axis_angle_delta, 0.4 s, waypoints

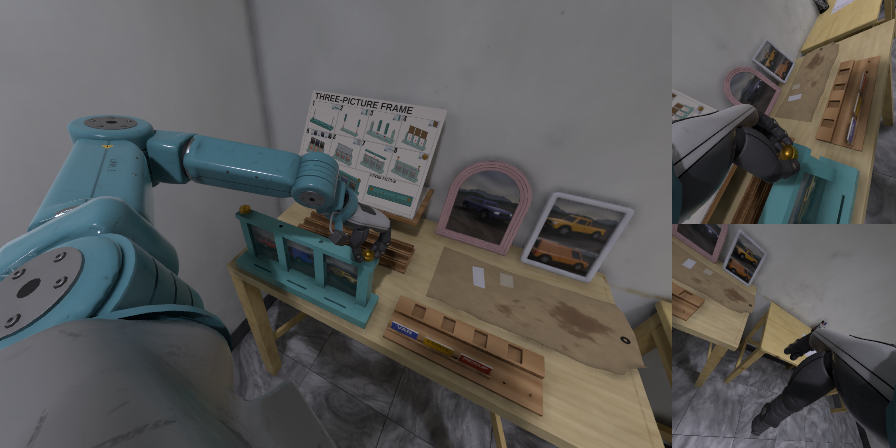R 396 -334 283, 0 0 -100, 100 0 0, 96, tips 15 -12 123, 21 106 124, 4 106 125. L 425 333 193, -1 1 -100, -97 23 1, 21, tips 15 -29 124, 22 -65 125, 4 -65 125. Base. Head 51 39. Camera 119 66 605, 49 60 -63, 77 -64 0

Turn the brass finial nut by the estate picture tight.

right position: 0.0 0.0 0.0; thumb: 0.0 0.0 0.0; index: 0.0 0.0 0.0; middle: 0.0 0.0 0.0
left position: 0.1 0.1 0.0; rotation: 0.00 0.00 -1.00 37.3; gripper: 0.6; thumb: 0.0 -0.9 -0.2; index: 0.0 0.6 -0.1; middle: 0.0 0.1 -0.1
